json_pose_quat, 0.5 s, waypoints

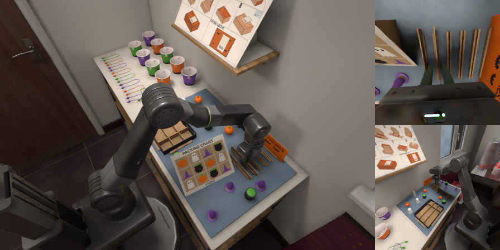R 629 -176 65, 0 0 -100, 100 0 0, 23. Base. Camera 184 -447 883, 31 55 -78, 84 -54 -4
{"arm": {"position": [0.629, -0.176, 0.065], "rotation": [0.002, -0.707, -0.707, -0.001], "gripper": 0.023}, "base": [0.000, 0.000, 0.000]}

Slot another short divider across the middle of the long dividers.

{"arm": {"position": [0.629, -0.176, 0.043]}}
